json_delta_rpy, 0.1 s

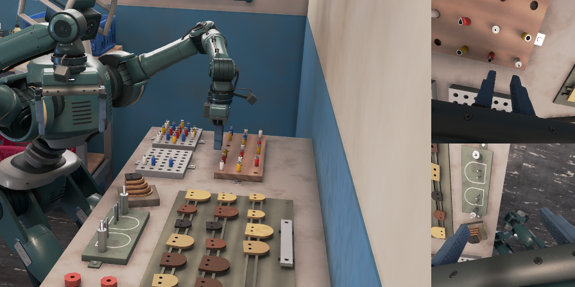R 397 -398 247, 0 0 -100, -71 -71 0, 110. L 487 88 88, -1 0 -100, 38 -92 -1, 24. Base. Camera 1211 -1290 640, -44 83 -33, 88 48 4

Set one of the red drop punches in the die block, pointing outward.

{"left": {"position": {"x": 16.8, "y": 12.3, "z": 0.0}}}
